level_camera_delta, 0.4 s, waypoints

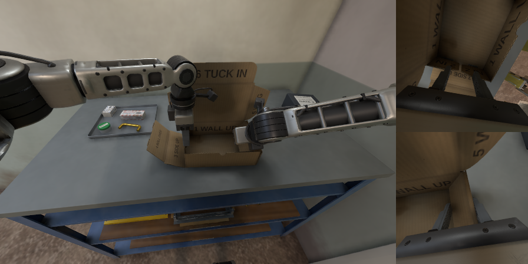R 171 365 369, 7 78 62, 99 -13 4, 49. L -40 331 346, 0 100 1, 10 1 -100, 51. Base. Camera 406, 0 67 74, 100 0 0

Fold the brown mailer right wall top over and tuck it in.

R513508501500500494486 L500509498499500500501 B500500500
